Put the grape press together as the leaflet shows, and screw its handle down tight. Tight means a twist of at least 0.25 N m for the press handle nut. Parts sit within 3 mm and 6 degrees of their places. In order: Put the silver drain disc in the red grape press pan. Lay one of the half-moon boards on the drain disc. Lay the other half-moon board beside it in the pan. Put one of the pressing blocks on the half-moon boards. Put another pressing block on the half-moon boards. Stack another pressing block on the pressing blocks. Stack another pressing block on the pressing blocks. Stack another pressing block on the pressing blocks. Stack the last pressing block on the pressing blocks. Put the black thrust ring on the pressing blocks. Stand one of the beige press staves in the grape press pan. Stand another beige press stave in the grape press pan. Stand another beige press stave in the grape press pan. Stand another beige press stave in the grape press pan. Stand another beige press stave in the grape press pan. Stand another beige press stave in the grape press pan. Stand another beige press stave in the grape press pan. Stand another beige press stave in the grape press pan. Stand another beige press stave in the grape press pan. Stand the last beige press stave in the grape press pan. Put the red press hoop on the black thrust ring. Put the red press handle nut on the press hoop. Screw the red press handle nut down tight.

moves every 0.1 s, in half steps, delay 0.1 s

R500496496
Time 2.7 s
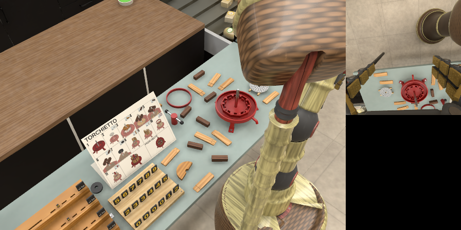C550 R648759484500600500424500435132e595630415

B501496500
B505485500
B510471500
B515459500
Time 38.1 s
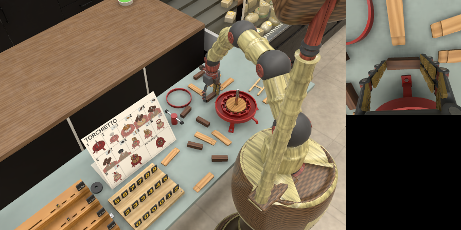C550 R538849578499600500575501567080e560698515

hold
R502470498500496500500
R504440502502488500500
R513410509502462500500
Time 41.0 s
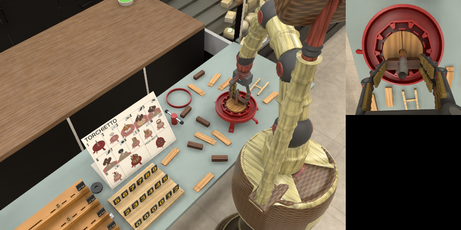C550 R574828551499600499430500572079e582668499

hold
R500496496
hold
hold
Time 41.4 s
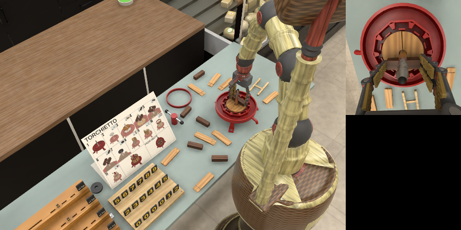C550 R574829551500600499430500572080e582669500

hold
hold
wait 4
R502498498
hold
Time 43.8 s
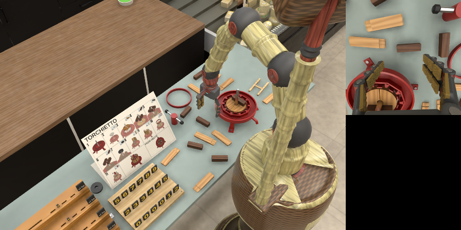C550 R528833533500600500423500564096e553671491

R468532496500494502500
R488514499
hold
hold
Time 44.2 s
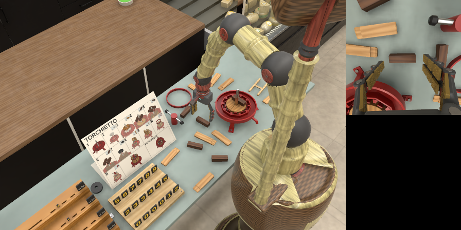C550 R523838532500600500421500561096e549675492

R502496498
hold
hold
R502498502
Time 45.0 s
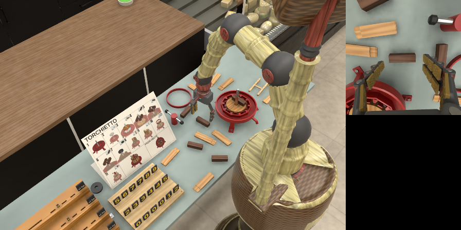C550 R524838533500600500421500561096e549675492

R506534498502504500500
R506540498
R504534500500502500473
R504530498
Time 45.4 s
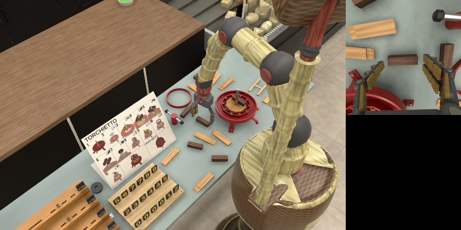C550 R524845533500600500422500563096e548680494

R502522498
R502510496
hold
R502498498
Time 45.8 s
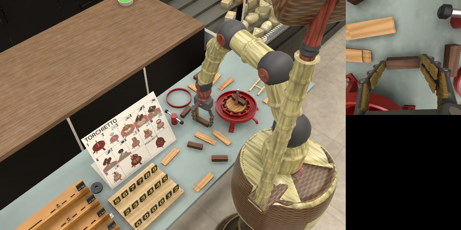C550 R525850533500600500423500563084e547684496

hold
hold
R502472498
R504444498
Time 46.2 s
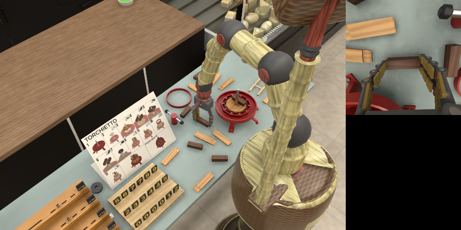C550 R525849533500600500423500563079e547684496

R518414495
R537400491496502502500
R562402501496508504500
R585420513496514502500
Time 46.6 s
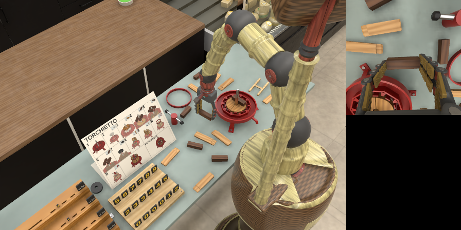C550 R530831532498600500423499564079e553671491

R602452526496514500500
R612480535498510498500
R608496536500504496500
R594502533504502494500
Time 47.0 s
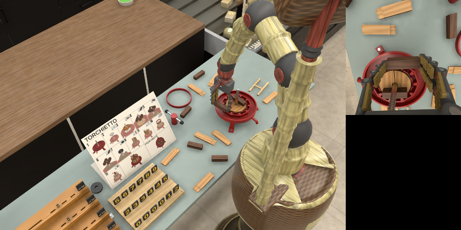C550 R551823537497600498429499571079e568662490

R568502523504502494500
R545500514502504496500
R522498506
hold
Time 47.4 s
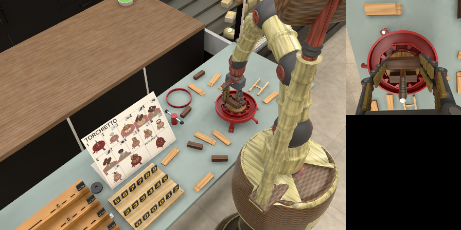C550 R564824542499600500431500572079e576662493

hold
R500496498
hold
hold
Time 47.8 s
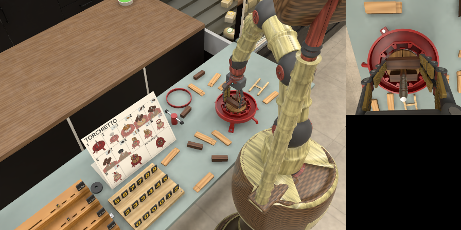C550 R564824542500600500431500572079e576662493

R500496496
hold
R500496496
R500496496
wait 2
R504510500
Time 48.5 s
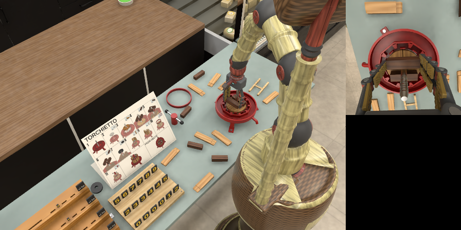C550 R564824542500600500431500572079e576662493

R510522505
R508526505
R504518502500500500513
R502508496
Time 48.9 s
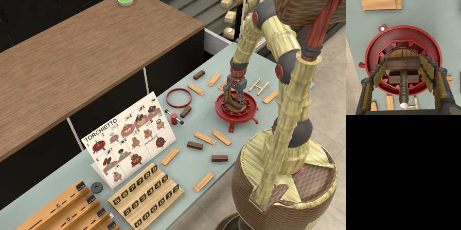C550 R566828543500600500431500572079e577665496

R500500496
hold
hold
hold
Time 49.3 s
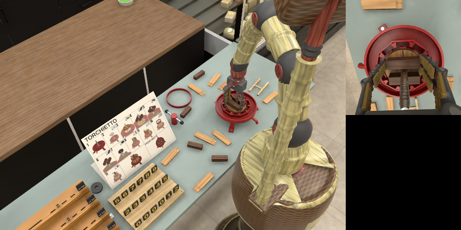C550 R566829543500600500431500572082e577667496

R500496498
hold
hold
hold
R500472496
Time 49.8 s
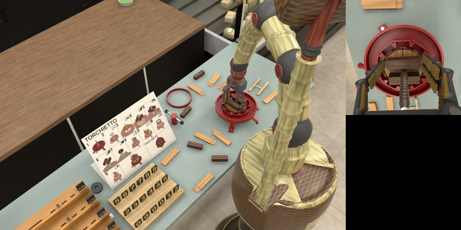C550 R566829543500600500431500572092e577667496

R496450498502500500460
R482446499502498500460
R462462497500496500460
R426490500498492500500
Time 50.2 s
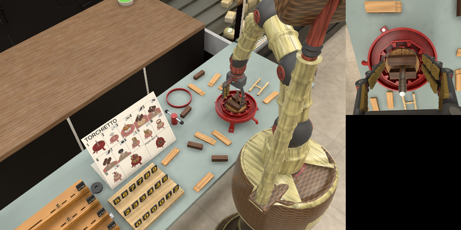C550 R564821543500600501430499571092e577661492

R396514502498490500500
R382526501500492500460
R380526501502494502460
R382526499502492502466
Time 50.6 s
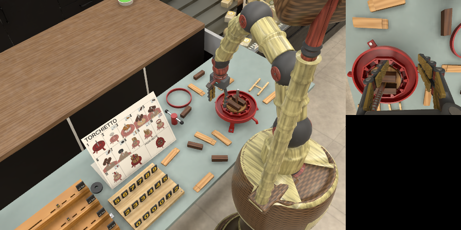C550 R542824544501600500426501567069e565665493

R384526497502490502500
R384530499500490502500
R385532503500490502500
R395532504500490502500
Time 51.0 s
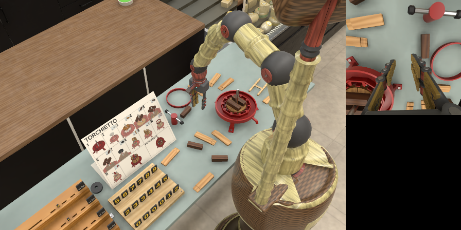C550 R516831545501600500421501562040e550674494

R409528505502492502500
R436520503502494504500
R460510501502496504500
R482502501
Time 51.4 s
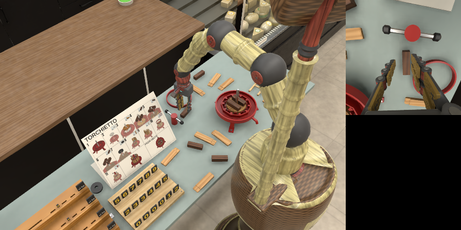C550 R499837546501600500418501557040e538683495

hold
hold
hold
hold
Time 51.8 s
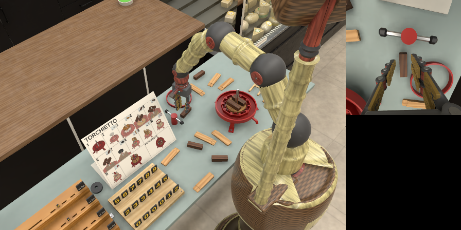C550 R497837546500600500418500557040e537684495

R502496500
R502496502
R504496502
hold
hold
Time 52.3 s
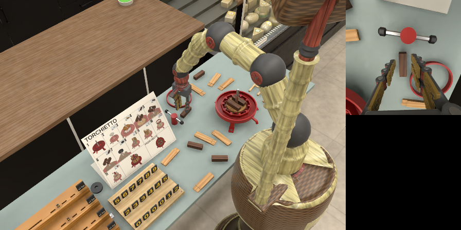C550 R497837546500600500418500557040e537684495

hold
R504514500
R506532500500502500500
R506542500498504500500
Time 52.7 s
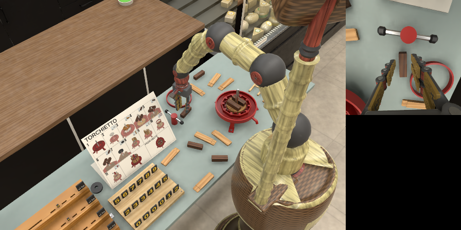C550 R498840546500600500418500557040e537685495

R504536500500502500473
R504530498
R504522498
R502510498500502500500
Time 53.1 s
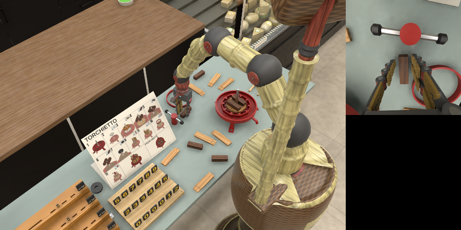C550 R498848547500600500419500558040e535692498

hold
hold
hold
hold
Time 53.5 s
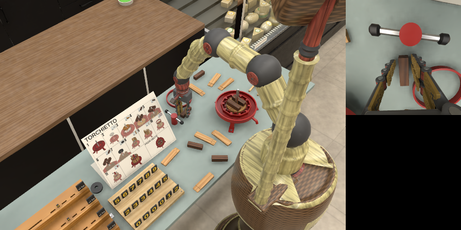C550 R498849547500600500419501559039e535693498

hold
hold
hold
R506472500
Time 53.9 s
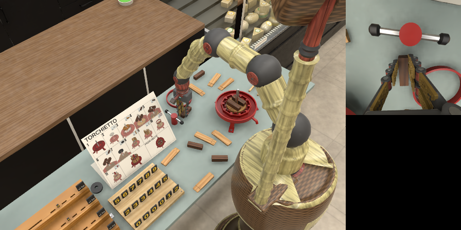C550 R498849547500600500419501559023e535693498

R518446501
R548430502502504500500
R582430500502506498500
R602430502500510498500
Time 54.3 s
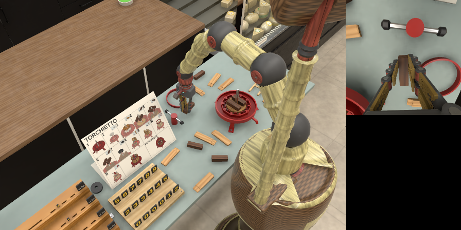C550 R505839547500600501420500560023e539685496

R610432503498512500500
R612438505498510500500
R614444505498510498500
R616452505498510498500
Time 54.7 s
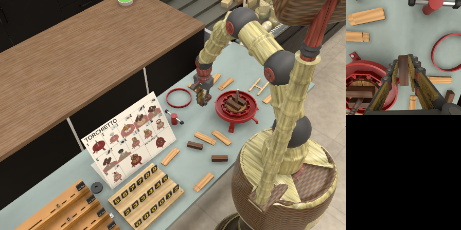C550 R528825547499600501425499566023e554670494

R618462505498508498500
R612472505498506498500
R600480504500504498500
R574488502500504498500
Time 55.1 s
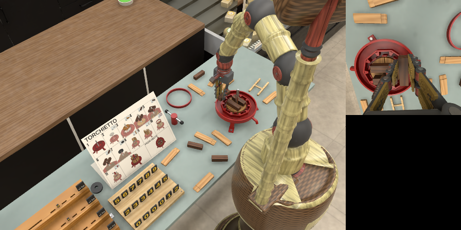C550 R552818548499600500429500570023e569662492

R548492500
R522494500
R506496498
hold
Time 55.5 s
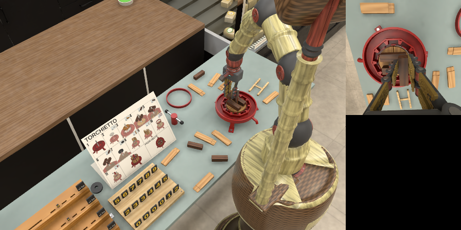C550 R561817549500600500430500571023e575660492

hold
hold
hold
R498496496
R498498494
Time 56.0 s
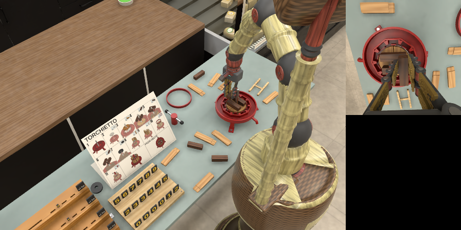C550 R561817549500600500430500571023e575660492

hold
hold
hold
R505510492
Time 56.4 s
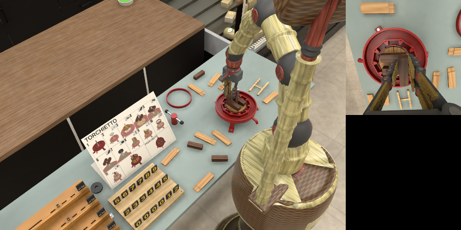C550 R560817548500600500430500571023e575660492

R509522489
R507526489
R502518494500500500510
R500508496500500500509
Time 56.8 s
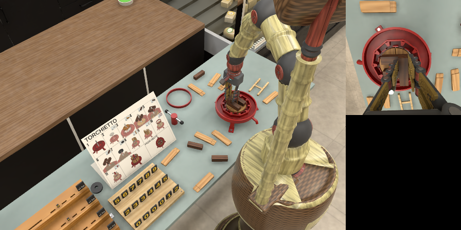C550 R562822547500600500430500571023e575662494

hold
hold
hold
hold
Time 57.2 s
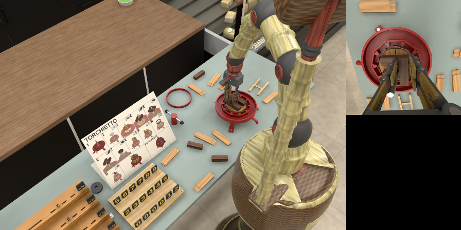C550 R562823547500600500430500571031e575663494

hold
hold
R500474498
R498452494500500500540
R495446484500496500540
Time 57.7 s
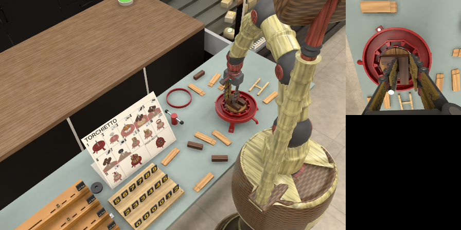C550 R562820547500600500430500571032e575662494

R491462463498490500540
R483496432496480502540
R475524406494472504540
R472538392494468506540
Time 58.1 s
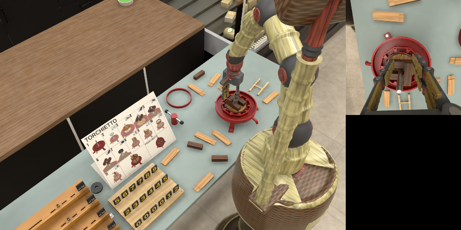C550 R559816537499600498423501563051e575656487

R470536389494468506540
R473534388492470505532
R473534388492470505500
R472536390490468505500e464518495
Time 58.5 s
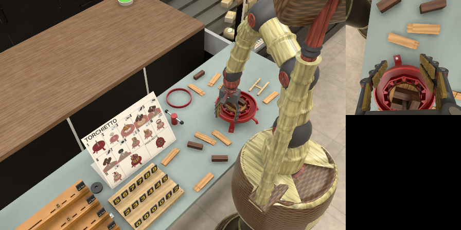C550 R552824514497600492410501544086e570657483

R473536388490468505500e460522493
R472536390490468505500
R474538390490468503500
R476532400490472503500
